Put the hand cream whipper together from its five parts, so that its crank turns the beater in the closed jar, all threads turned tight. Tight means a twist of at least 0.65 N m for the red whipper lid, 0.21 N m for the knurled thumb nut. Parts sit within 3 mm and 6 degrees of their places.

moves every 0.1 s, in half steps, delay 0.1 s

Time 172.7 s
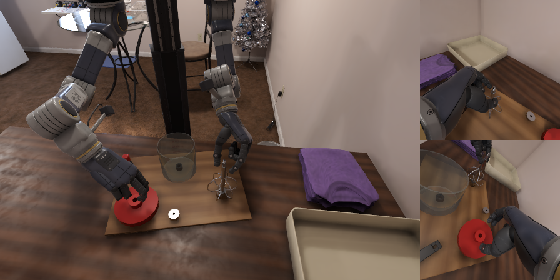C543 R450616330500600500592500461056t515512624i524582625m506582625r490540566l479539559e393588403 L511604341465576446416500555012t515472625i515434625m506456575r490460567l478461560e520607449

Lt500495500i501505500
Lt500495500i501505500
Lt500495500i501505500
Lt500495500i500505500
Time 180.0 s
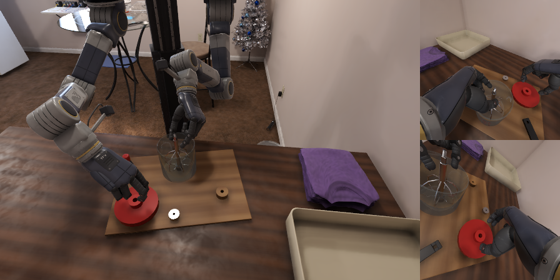C543 R450616330500600500592500461056t515512624i524582625m506582625r490540566l479539559e393588403 L478603364457577453426500568020t515477625i515429626m507457571r490459563l479461557e513614458

Lm500500502r500500502
Lm500500502r500500502l500500501
L501496504
L505490506
L509478511
L514466517
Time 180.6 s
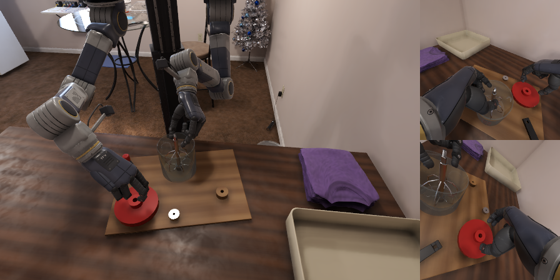C543 R450616330500600500592500461056t515512624i524582625m506582625r490540566l479539559e393588403 L478602364457577453426500568021t515478624i515428625m507457574r490459566l478461559e513613457

L520462520498502501500
L521462519497504503500
L528476511497512505500
L536498498493522511500
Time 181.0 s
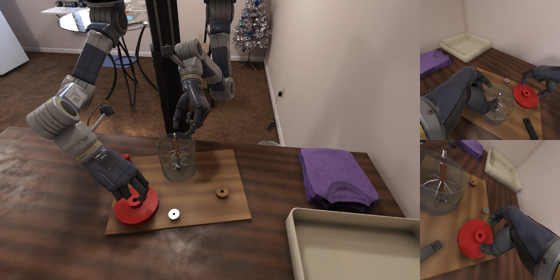C543 R450616330500600500592500461056t515512624i524582625m506582625r490540566l479539559e393588403 L482594368454576453428500570021t515478624i515428625m507457574r490459566l478461559e515613457

L541512489489528515500
L544514486487530516500
L542514488489530518500
L538518489490530519500
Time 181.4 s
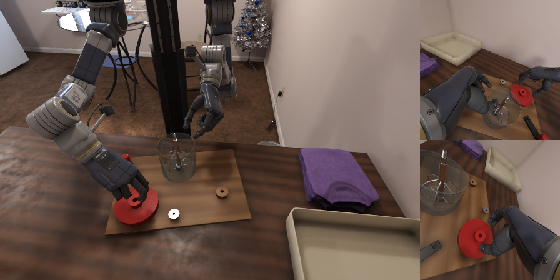C543 R450616330500600500592500461056t515512624i524582625m506582625r490540566l479539559e393588403 L490596365437567460445498584021t515478624i515428625m507457574r490459566l478461559e521617465

L532522488490530519500
L526526491492530518500
L520528493492530518500
L516532494493530519500
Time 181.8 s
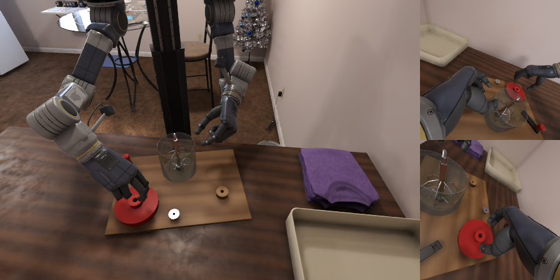C543 R450616330500600500592500461056t515512624i524582625m506582625r490540566l479539559e393588403 L496601363421554473466498594021t515478624i515428625m507457574r490459566l478461559e524617467

L510538497496530520500
L506540498496530520500
L503542497496530520500
L503540497497528518500
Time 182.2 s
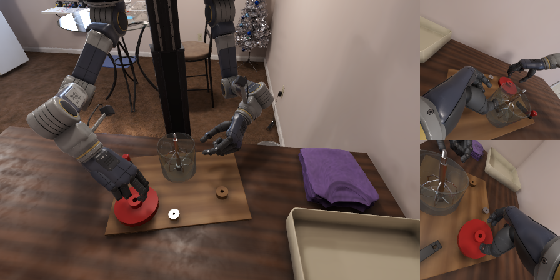C543 R450616330500600500592500461056t515512624i524582625m506582625r490540566l479539559e393588403 L498609362409541491489498599021t515478624i515428625m507457574r490459566l478461559e527615464

L502532499496522514500
L501522502498516510500
L500512503500510506500
hold
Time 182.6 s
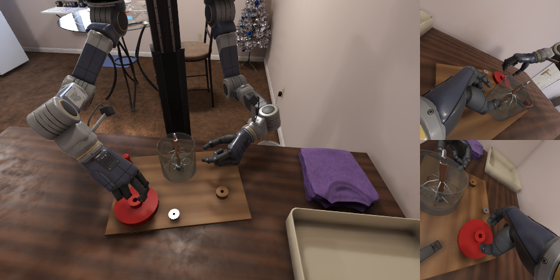C543 R450616330500600500592500461056t515512624i524582625m506582625r490540566l479539559e393588403 L498616362405531505505500600021t515478624i515428625m507457574r490459566l478461559e528612460

hold
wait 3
Lt500502501i500497501m500499501
Lt500515502i500482500m499496511r500501505l501500502
Lt500536497i502461493m497473535r498492529l501500517
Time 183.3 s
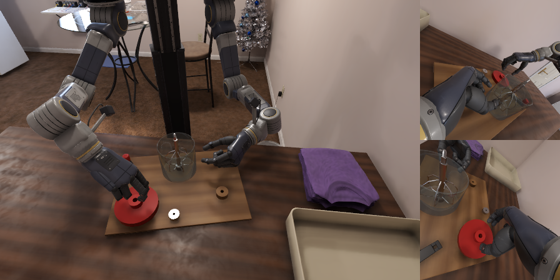C543 R450616330500600500592500461056t515512624i524582625m506582625r490540566l479539559e393588403 L498616362405531506506500600024t515479625i515426626m507456575r490459566l478461559e528612460

Lt498546488i503455486m497436538r494458547l497481540
Lt498540483i506463483m499422520r494420535l492439538
Lt500525484i504479487m500444500r497427512l490420509
Lt502511491m501475494r502455493l493436483
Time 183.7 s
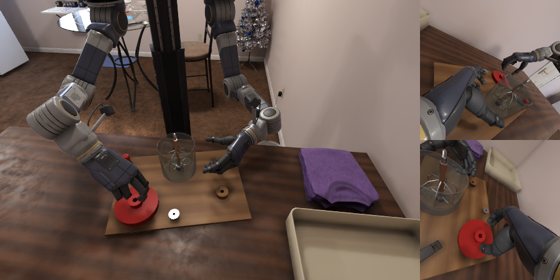C543 R450616330500600500592500461056t515512624i524582625m506582625r490540566l479539559e393588403 L498616362405531506506500600096t513525616i518380613m503398617r485420615l475440601e528612460

Lt502504496m500490496r503481491l499473484
Lm500495497r502490494l501492493
R500502503500498500500 Lt500496504i501504505m500504504r501502503l502501502
R500508503500494500500 Lm500505504r501504504l502504504
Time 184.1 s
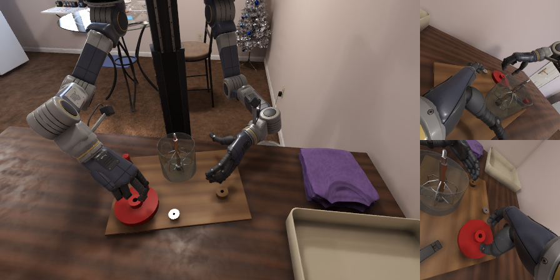C543 R450616330500600500592500461056t515512624i524582625m506582625r490540566l479539559e393588403 L498616362405531506506500600096t515536607i521371607m504371609r487371606l470377587e528612460

R500518503500486500500 Lt500495504i500505504m500505504r500505504
R500528503500480500500 Lt500496504i500505504m500503503r500503502
R500534503500480500500 Lt500496503i500504503
R500532503499486498500
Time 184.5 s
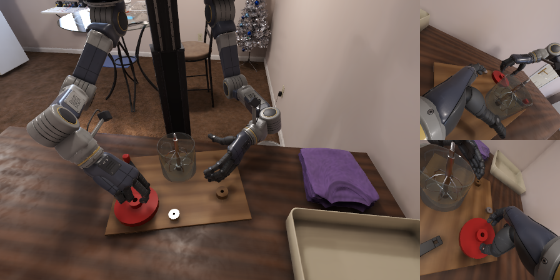C543 R450621330500600500596500472056t515512624i524582625m506582625r490540566l479539559e395588403 L498616362405531506506500600096t515530613i521377613m504377615r487377611l471382591e528612460

R500526503499492498500 Lt500497501i500503502m500503501
R500522503 Lt500499500i500501500m500501500
R500516503 Lt500498501i500502501m500501500
R500510503 Lt500501499i500499499m500499499
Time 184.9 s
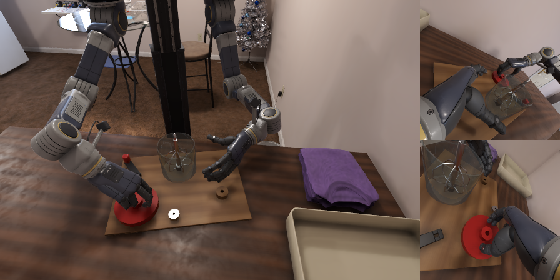C543 R450627330500600500597500477056t515512624i524582625m506582625r490540566l479539559e396589403 L498616362405531506506500600096t515527614i521380615m504379616r488377611l471382591e528612460

R500506503 Lt500501500m500499500
hold
hold
hold
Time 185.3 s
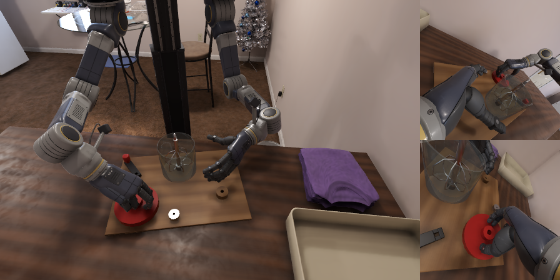C543 R450628330500600500597500477056t515512624i524582625m506582625r490540566l479539559e396589403 L498616362405531506506500600096t515528614i521379614m504378616r488377611l471382591e528612460

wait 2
Rt500506500i500495500m500495500 L494500502
L484502503
Ri500495500m500495500 L470504505
R501498502t500504500i500495500m500495500 L459506504
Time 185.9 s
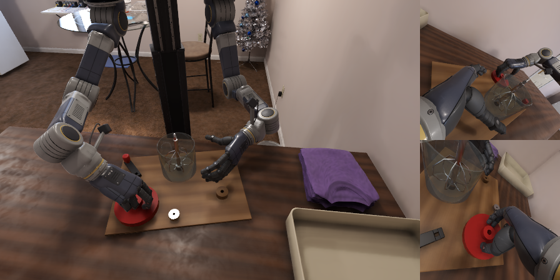C543 R449628330500600500597500477047t515516624i524577625m506577625r490540566l479539559e396589403 L494617362405531506506500600096t515528614i521379614m504378616r488377611l471382591e527613460

Rt500504500i500495500m500495500 L453508504
Rt500504500i500495500m500495500 L451512505
Rt500504500i500495500m500495500 L456516507498498501500
Rt500504500i500495500m500495500 L460518505
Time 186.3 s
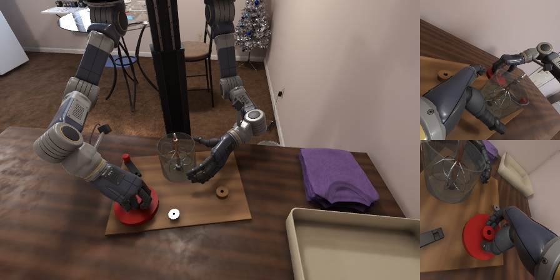C543 R450628330500600500597500477037t515520624i524571625m506571625r490540566l479539559e396589403 L484620363405531505506500600096t515528614i521379614m504378616r488377611l471382591e523615463

Rt500504500i500495500m500495500 L471516503
Rt500505500i500501500m500495500 L484510503
Rt499500500i500501500m500498500 L493504504
R500498503t500511497i499494498m500496498r500500499l500500499
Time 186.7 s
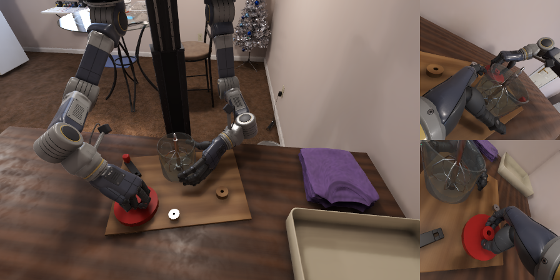C543 R450628330500600500597500477032t515522625i524570625m506567626r490540566l479539559e396589403 L480622363405530505505500600096t515528614i521379614m504378616r488377611l471382591e521616464

R500492503t501522494i499488497m500491496r500500497l501500497
R500482503t502519495i499490498m500492497
R501462504500498500500t502519495i499490498m500491497r500500497l501501497
R504446507500492500500t502521494i498490497m500490496r500500497l501500497
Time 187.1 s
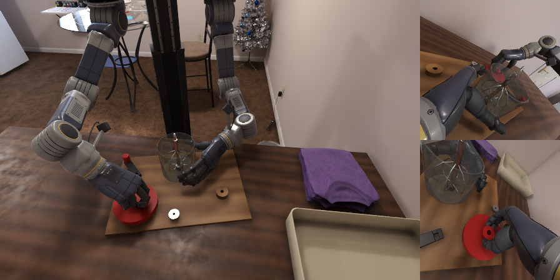C543 R450624330500600500598500478029t515524624i524568625m506567625r490540563l479539556e396588403 L479622363405530505505500600096t515528614i521379614m504378616r488377611l471382591e521616464

R509432513500482500500t502522494i498489497m500489496l500500498
R514424520500472500500t502525492i498487496m500488495r500500497l500500498
R517422520500468500500t503528491i498486496m499487495l500500498 L501500502
R517422520501466502500t503529490i498485496r500501497l500501498
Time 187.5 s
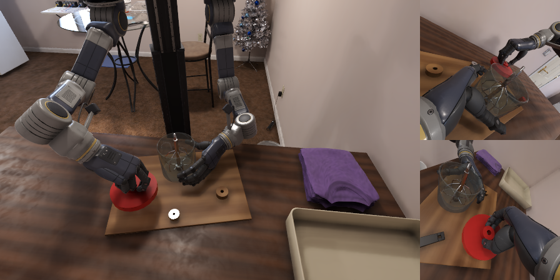C543 R452611332500600500600500493028t515524624i524567625m506567625r490540560l479539554e396582399 L479622363405530505505500600096t515528614i521379614m504378616r488377611l471382591e521616464

R515422521501466502500m499486494l500501498e520440475
R515422521500468500500e519438476
R515424521500468500500r500501499l500501499
R517426523500466500500
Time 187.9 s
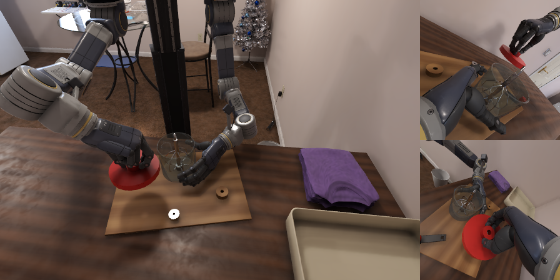C543 R455594336500600500598500519027t516525624i524567625m505566625r490541557l479540552e400570394 L480622363405530505505500600096t515528614i521379614m504378616r488377611l471382591e521616464

R523438530500466500500
R528452539500468500500t502528490i498485495r499501499l500501499
R536470548501468502500
R543484556501468502500
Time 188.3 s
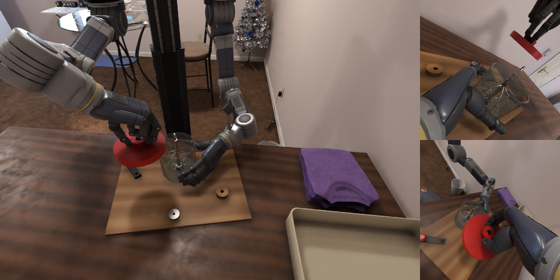C543 R462581345500600500589500546027t516525624i524567625m505566625r490542556l478542551e408560391 L480622363405530505505500600096t515528614i521379614m504378616r488377611l471382591e521616464

R546498560500468500500
R546510560502468499500
R544520557502468499500e518510503
R540524553500470500500e510500499 L500498503
